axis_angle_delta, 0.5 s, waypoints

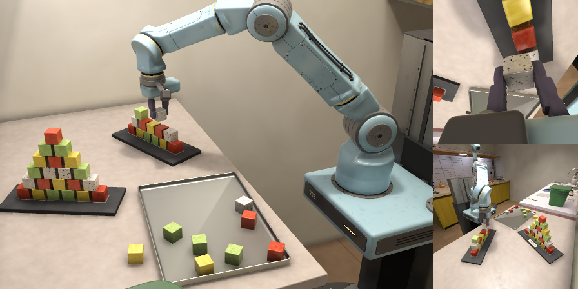R 571 -283 1006, 0 0 -100, -95 -32 0, 30. Base. Camera 865 959 1543, -32 -83 -45, -93 36 0

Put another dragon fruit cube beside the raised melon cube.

position: 1.4 -6.4 0.2; rotation: -0.06 0.02 1.00 7.2; gripper: 2.9
base: 0.0 -0.1 0.0
